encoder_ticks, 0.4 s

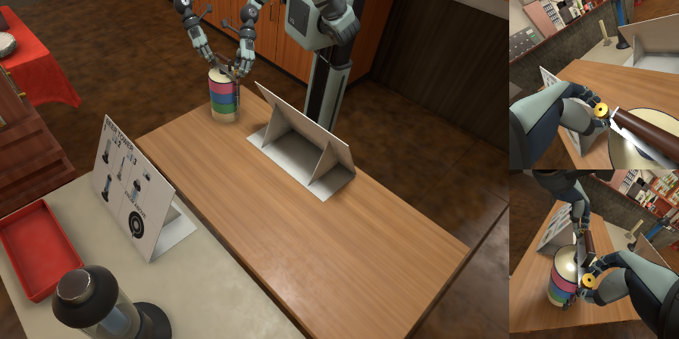R joints 120 16 46 73 6 -56 -58, 525 -4 255, -35 11 -93, 27 96 2, 32, tips 12 17 104, 20 61 105, 5 61 105, -8 34 55. L joints 147 -7 45 114 71 -21 96, 473 138 254, 39 -2 -92, -13 -99 -3, 32, tips 12 -17 104, 20 -62 105, 6 -62 105, -8 -34 55. Torso joints 698. Base. Camera 929 1106 979, -31 -55 -77, -89 46 2
3416,2227,2576,2875,2118,1405,1393,32,12,17,104,20,61,105,5,61,105,-8,34,55,3718,1970,2561,3348,2852,1810,3137,32,12,-17,104,20,-62,105,6,-62,105,-8,-34,55,698,0,0,2048

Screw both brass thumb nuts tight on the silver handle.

3419,2226,2575,2879,2122,1409,1399,24,12,21,104,20,56,105,5,57,105,-8,34,55,3719,1982,2560,3351,2844,1813,3128,22,12,-22,104,20,-57,105,6,-56,105,-8,-34,55,698,0,0,2048
